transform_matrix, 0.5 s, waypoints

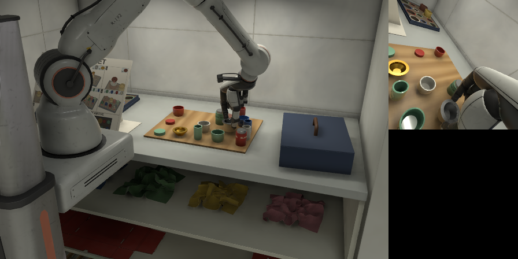R 618 -249 60, 3 1 -100, 76 64 3, 32, tips 21 30 176, 21 104 178, 9 62 96, -14 58 85, -31 57 77. Base. Camera -620 -633 580, 84 36 -40, 39 -92 0
matrix: -0.644 0.765 0.027 0.618 0.765 0.644 0.012 -0.249 -0.008 0.028 -1.000 0.060; gripper: 0.032; thumb: 0.021 0.030 0.176; index: 0.021 0.104 0.178; middle: 0.009 0.062 0.096; ring: -0.014 0.058 0.085; little: -0.031 0.057 0.077
base: 0.000 0.000 0.000

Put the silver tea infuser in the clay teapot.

matrix: -0.644 0.764 0.026 0.636 0.765 0.644 0.013 -0.178 -0.007 0.028 -1.000 0.108; gripper: 0.017; thumb: 0.021 0.034 0.176; index: 0.022 0.099 0.177; little: -0.030 0.057 0.077
